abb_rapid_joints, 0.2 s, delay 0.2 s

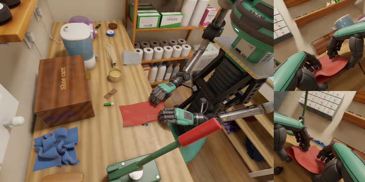R joints -16 12 -35 87 41 17 -29, 366 12 3, 58 37 -73, 72 20 67, 45, tips 15 17 124, 21 76 125, 4 77 125, -13 77 122, -27 79 109. L joints -27 5 -9 92 -45 21 49, 361 89 2, 57 -36 -73, -72 20 -66, 45, tips 15 -17 124, 21 -76 125, 4 -78 125, -13 -77 121, -28 -79 109. Torso joints 440. Base. Camera 647 362 614, -24 -58 -78, -96 27 10
T_ROB_R: MoveAbsJ [-16.4,11.8,-34.5,86.6,41.1,16.9,-29.1], vmax, fine, tool0;
T_ROB_R: g_MoveTo 44.5;
T_ROB_R: Set_thumb [15.1,17.0,124.4];
T_ROB_R: Set_index [21.1,75.9,125.4];
T_ROB_R: Set_middle [4.0,77.2,125.0];
T_ROB_R: Set_ring [-12.6,76.7,121.7];
T_ROB_R: Set_little [-27.1,78.6,109.4];
T_ROB_L: MoveAbsJ [-27.3,5.2,-8.7,91.8,-45.0,20.8,49.4], vmax, fine, tool0;
T_ROB_L: g_MoveTo 44.8;
T_ROB_L: Set_thumb [15.3,-17.1,124.3];
T_ROB_L: Set_index [20.9,-76.3,125.3];
T_ROB_L: Set_middle [4.2,-77.6,125.4];
T_ROB_L: Set_ring [-12.6,-76.5,121.4];
T_ROB_L: Set_little [-27.7,-78.6,109.4];
Set_torso [440.3];
Set_base [0.0,0.0,0.0];

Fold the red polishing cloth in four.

T_ROB_R: MoveAbsJ [-18.7,10.8,-32.2,89.5,41.6,13.1,-31.0], vmax, fine, tool0;
T_ROB_R: g_MoveTo 32.2;
T_ROB_R: Set_thumb [15.2,23.4,124.4];
T_ROB_R: Set_index [21.1,68.7,125.4];
T_ROB_R: Set_middle [4.0,70.1,125.0];
T_ROB_R: Set_ring [-12.6,69.3,121.7];
T_ROB_R: Set_little [-27.1,72.3,109.4];
T_ROB_L: MoveAbsJ [-28.2,7.4,-10.3,94.5,-45.1,17.6,51.8], vmax, fine, tool0;
T_ROB_L: g_MoveTo 0.7;
T_ROB_L: Set_thumb [17.3,-49.0,116.0];
T_ROB_L: Set_index [20.9,-58.4,121.7];
T_ROB_L: Set_middle [4.2,-67.0,122.9];
T_ROB_L: Set_ring [-12.6,-68.9,121.4];
T_ROB_L: Set_little [-27.8,-70.7,109.4];
Set_base [0.0,-0.1,0.0];
